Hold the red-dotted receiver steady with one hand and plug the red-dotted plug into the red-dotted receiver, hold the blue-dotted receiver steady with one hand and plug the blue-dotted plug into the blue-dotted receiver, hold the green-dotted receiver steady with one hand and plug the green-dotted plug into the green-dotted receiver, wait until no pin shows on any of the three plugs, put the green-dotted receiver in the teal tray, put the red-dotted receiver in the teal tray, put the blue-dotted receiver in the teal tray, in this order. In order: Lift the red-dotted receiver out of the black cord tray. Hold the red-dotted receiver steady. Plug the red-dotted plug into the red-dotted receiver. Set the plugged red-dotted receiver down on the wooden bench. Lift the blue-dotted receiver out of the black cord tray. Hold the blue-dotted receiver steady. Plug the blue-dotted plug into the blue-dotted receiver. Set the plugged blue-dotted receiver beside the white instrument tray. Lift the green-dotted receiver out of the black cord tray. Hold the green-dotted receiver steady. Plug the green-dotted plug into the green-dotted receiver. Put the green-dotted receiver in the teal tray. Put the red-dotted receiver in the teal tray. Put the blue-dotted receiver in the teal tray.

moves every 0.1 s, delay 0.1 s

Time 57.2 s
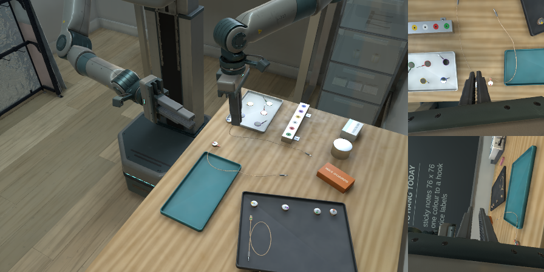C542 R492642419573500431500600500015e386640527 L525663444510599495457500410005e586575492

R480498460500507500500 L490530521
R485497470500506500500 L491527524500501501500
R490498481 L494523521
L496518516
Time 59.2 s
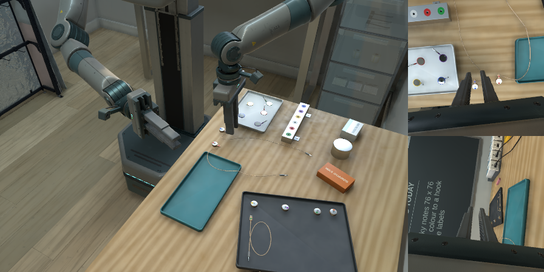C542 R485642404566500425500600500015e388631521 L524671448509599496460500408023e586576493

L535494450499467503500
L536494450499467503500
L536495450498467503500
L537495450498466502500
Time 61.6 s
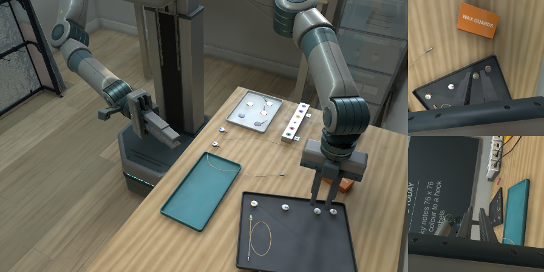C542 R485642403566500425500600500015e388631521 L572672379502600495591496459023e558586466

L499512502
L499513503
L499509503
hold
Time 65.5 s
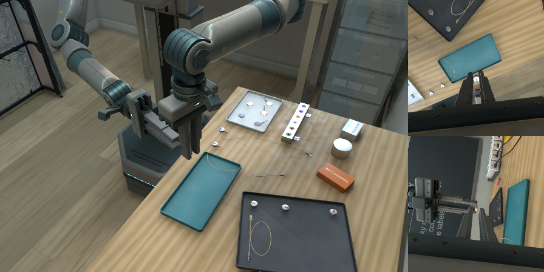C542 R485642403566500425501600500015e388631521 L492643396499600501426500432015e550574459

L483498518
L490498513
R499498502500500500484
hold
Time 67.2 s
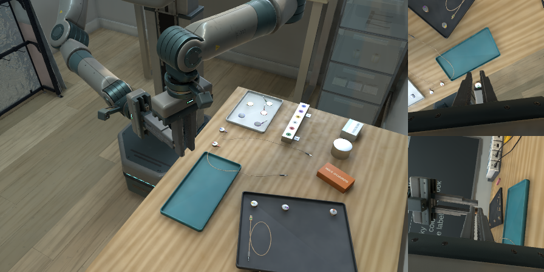C542 R485642403566500425500600500007e388631521 L493644395499600502422500438020e550575459

L554522464497528499500e501507501
L557524463497530499500e498506499
R500498503 L558524463497531499500
L556527464497531498500
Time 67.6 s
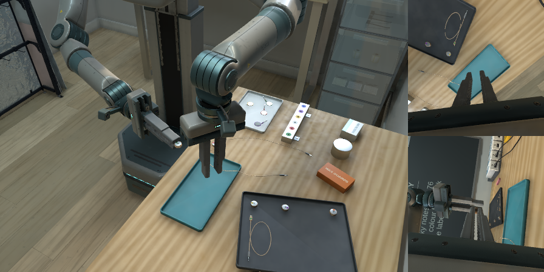C542 R485642403566500425500600500007e388631521 L508651385499600500408499461020e550576459

L552532466496531498500
L544537471496529499500
L534540478496526499500
L524538486497522499500
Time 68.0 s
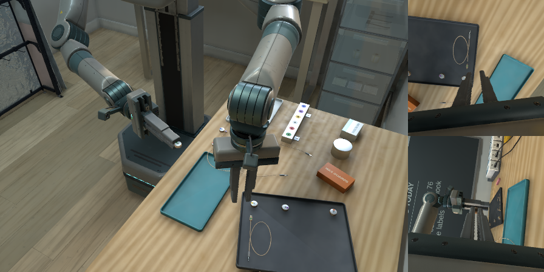C542 R485642403566500425500600500007e388632521 L524661374499600498400499493020e547580458

L515533492497517499500
L509524496498512499500
L504513498
hold
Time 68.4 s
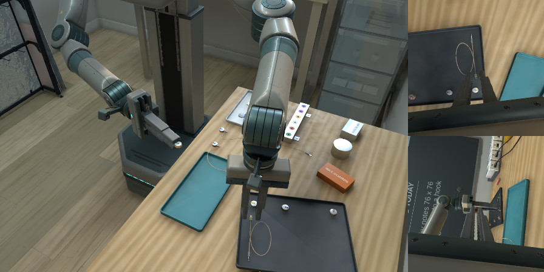C542 R485642403566500425500600500007e388632521 L529672370499600496401500512020e543586457

hold
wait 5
L499498503
hold
hold
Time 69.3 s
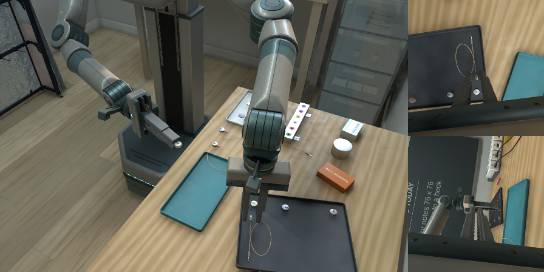C542 R485642403566500425500600500007e388631521 L530673370500600495401500513020e543587457

L500498502
hold
hold
L499503502500500500492
L499508502500501500500
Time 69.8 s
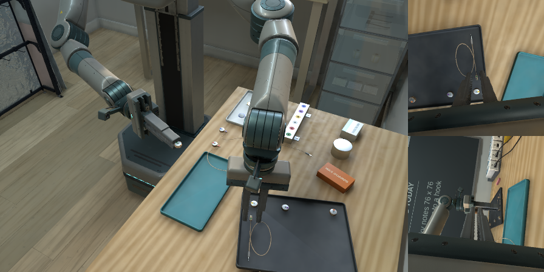C542 R485642403566500425500600500007e388631521 L530673370500600495401500513020e543587457

L499510502
L499509502
L500505502
hold
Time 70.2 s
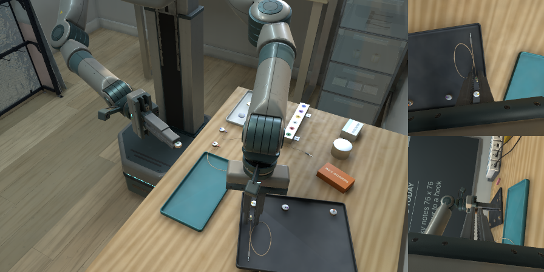C542 R485642403566500425500600500007e388632521 L529676370499600495401500514012e542589456

hold
L499499502
L499499502499500500488
hold
hold
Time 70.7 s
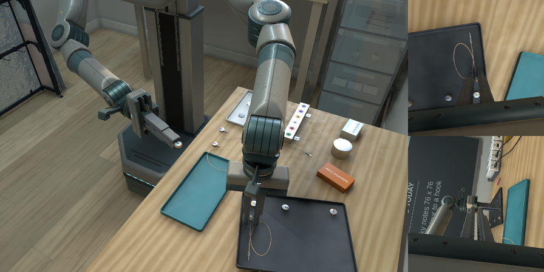C542 R485642403566500425500600500007e388632521 L529677370499600495401500514004e541589457

hold
hold
hold
L500499502
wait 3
L499486502
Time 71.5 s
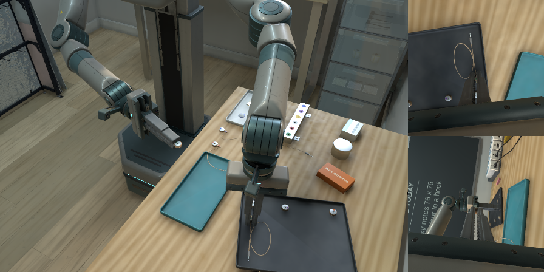C542 R485642403566500425500600500007e388631521 L529677370499600495401500514005e542589457

L498472502500499500500
L493454504500493500500e507478500
L485442508500485500500e509472500
L476437513500477500500e510470501
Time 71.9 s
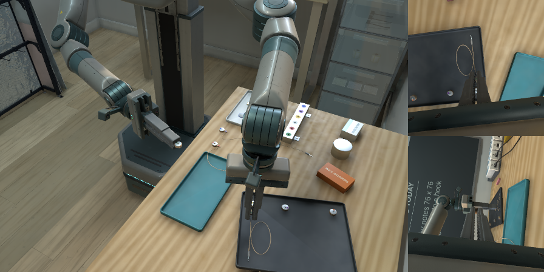C542 R485642403566500425500600500007e388631521 L528666371500600494400500508005e546584458

L469437517500471500500
L461445523500468500500
L454454528500466500500
L447467534501466500500
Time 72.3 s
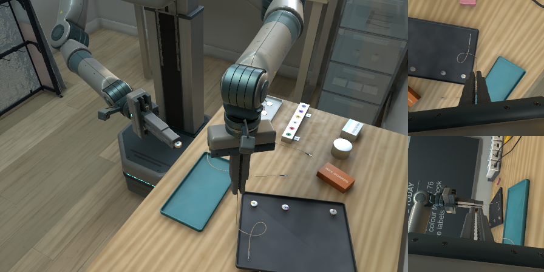C542 R485642403566500425500600500007e388631521 L517648377502600494403501475005e550576459

L444477537501467501500
L447486537501469501500e493494495
L452491535500473500500
L460495532500481500500
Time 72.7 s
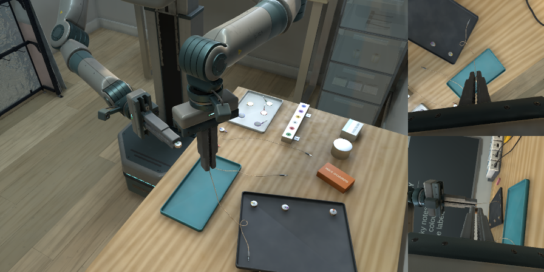C542 R485642403566500425500600500007e388631521 L502643386504600495415500447005e550574459

L468497529
L477498524
L484499519501499501500
L490499512
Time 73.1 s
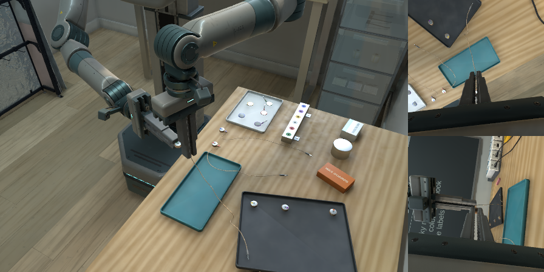C542 R485642403566500425500600500007e388632521 L492642394505600495423501437005e549573459

L495499507
hold
hold
hold
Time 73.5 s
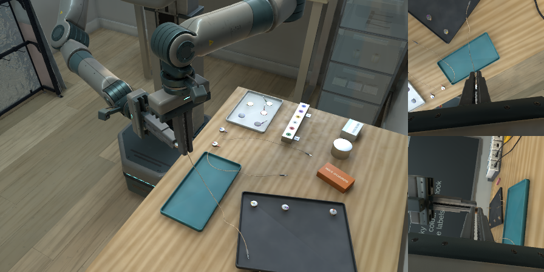C542 R485642403566500425500600500007e388632521 L490642396504600496423501437005e549573459

hold
hold
hold
hold
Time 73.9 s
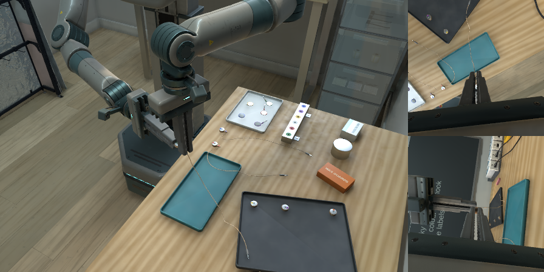C542 R485642403566500425500600500007e388632521 L490642396504600496423501437005e549573459

hold
L499499501
hold
hold
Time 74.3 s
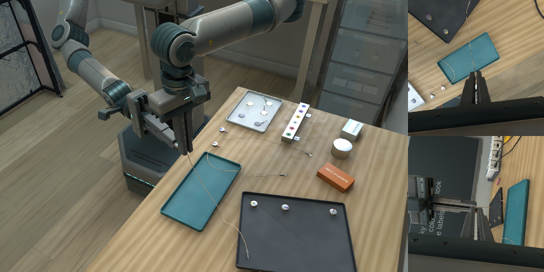C542 R485642403566500425500600500007e388632521 L490642396504600496423501437005e549573459

hold
L499500503
L498500504
L498500504
L497499504
L497499505
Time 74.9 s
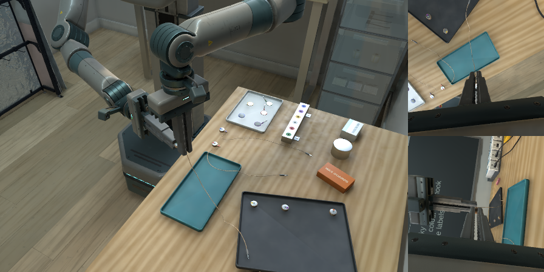C542 R485642403566500425500600500007e388632521 L490643397504600496423500437005e549573459

L497499505
hold
hold
hold
